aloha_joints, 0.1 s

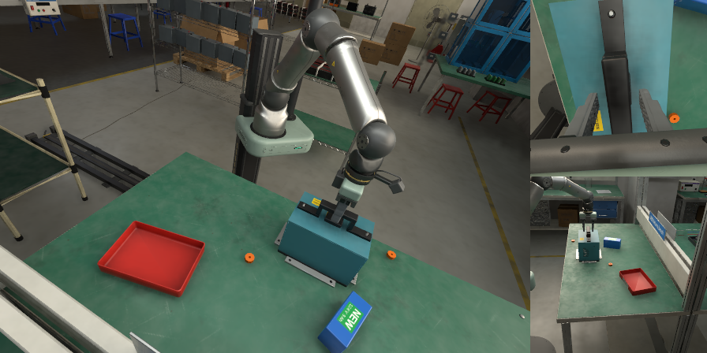R joints 9 35 6 84 -4 62 -44, 618 -51 193, 0 0 -100, 66 -75 0, 48. Torso joints 511. Base. Camera 949 -491 662, -67 39 -63, 37 91 17
[0.157, 0.603, 0.101, 1.462, -0.062, 1.084, -0.770, 0.44, 0.511, 0.000, 0.000, 0.000]

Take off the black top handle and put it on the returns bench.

[0.158, 0.605, 0.101, 1.464, -0.062, 1.078, -0.770, 0.44, 0.511, 0.000, 0.000, 0.000]
